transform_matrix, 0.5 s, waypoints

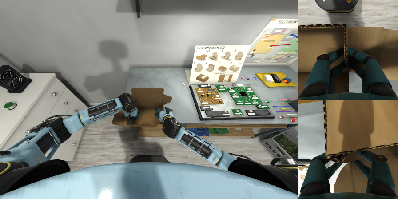R 439 -91 57, 76 8 -64, 2 99 15, 32, tips 19 -24 132, 19 24 131, -19 24 131, -19 -24 131. L 412 113 19, 7 -1 -100, 3 100 -1, 0, tips 18 4 130, 19 -10 131, -19 -7 131, -19 8 131. Base. Head 0 56. Camera 122 0 668, 56 0 -83, 0 -100 0
right matrix: -0.645 0.022 0.764 0.439 0.132 0.988 0.083 -0.091 -0.753 0.154 -0.640 0.057; gripper: 0.032; thumb: 0.019 -0.024 0.132; index: 0.019 0.024 0.131; middle: -0.019 0.024 0.131; ring: -0.019 -0.024 0.131
left matrix: -0.997 0.027 0.068 0.412 0.026 1.000 -0.009 0.113 -0.068 -0.007 -0.998 0.019; gripper: 0.000; thumb: 0.018 0.004 0.130; index: 0.019 -0.010 0.131; middle: -0.019 -0.007 0.131; ring: -0.019 0.008 0.131
base: 0.000 0.000 0.000
head: -0.002 0.980

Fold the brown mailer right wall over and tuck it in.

right matrix: -0.642 0.024 0.766 0.438 0.120 0.990 0.070 -0.092 -0.757 0.137 -0.639 0.051; gripper: 0.029; thumb: 0.019 -0.023 0.131; index: 0.019 0.022 0.131
left matrix: -0.997 0.027 0.070 0.412 0.027 1.000 -0.007 0.114 -0.070 -0.005 -0.998 0.016; thumb: 0.018 0.001 0.129; index: 0.019 -0.003 0.129; middle: -0.019 0.000 0.128; ring: -0.019 -0.001 0.128
head: -0.005 0.979
